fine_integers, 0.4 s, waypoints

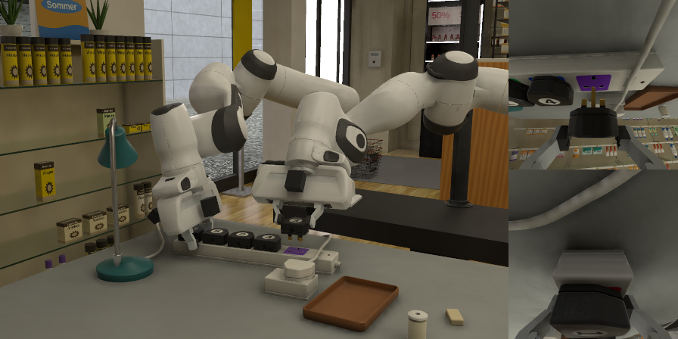R 804 -243 32, -6 25 -97, -97 -24 0, 55. L 754 -42 94, 58 14 -80, -21 98 2, 49. Camera 1700 543 402, -80 -58 -18, -59 81 0
80387,-24332,3189,-23293,18289,3072,5491,75410,-4223,9440,-2528,24960,1168,4910

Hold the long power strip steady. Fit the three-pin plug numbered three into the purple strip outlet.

80387,-24321,3088,-23286,18310,3049,4452,75874,-3990,9182,-2973,24637,1005,3952
